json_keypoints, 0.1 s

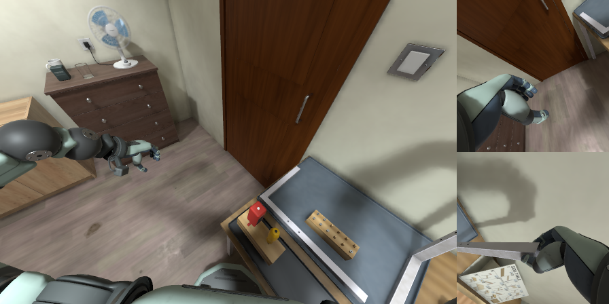R 342 -643 445, -38 -36 -85, 68 -73 1, 8, tips 13 28 103, 12 59 105, 5 38 53, -8 36 47. L 419 298 312, 1 -1 -100, -94 35 -1, 40, tips 13 -13 104, 17 -66 105, 3 -66 105, -10 -67 103. Base. Head 6 48. Camera 132 8 718, 67 6 -74, 10 -100 0
{"right": {"points": [387.6, -599.4, 546.8, 332.1, -632.4, 444.7, 351.3, -653.2, 444.9], "thumb": [13.4, 27.5, 103.0], "index": [12.2, 58.9, 104.9], "middle": [5.3, 38.0, 52.6], "ring": [-8.3, 36.3, 46.5]}, "left": {"points": [418.1, 299.3, 432.2, 390.9, 308.7, 311.9, 447.0, 288.0, 312.5], "thumb": [12.7, -13.3, 104.3], "index": [17.4, -65.6, 105.1], "middle": [3.3, -65.8, 105.1], "ring": [-10.4, -66.5, 102.5]}, "base": [0.0, 0.0, 0.000], "head": [0.097, 0.835]}

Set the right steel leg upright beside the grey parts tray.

{"right": {"points": [370.1, -615.1, 546.5, 315.4, -653.2, 446.2, 329.0, -667.9, 446.4], "thumb": [18.3, 66.4, 77.6], "index": [24.4, 8.1, 68.8], "middle": [5.2, 37.4, 53.3], "ring": [-8.3, 36.4, 46.4]}, "left": {"points": [418.1, 299.3, 432.2, 390.6, 308.8, 311.9, 447.2, 287.9, 312.5], "thumb": [12.9, -13.1, 104.3], "index": [17.4, -65.8, 105.2], "middle": [3.3, -66.1, 105.1], "ring": [-10.4, -66.4, 102.5]}, "base": [-0.1, -0.1, 0.000]}
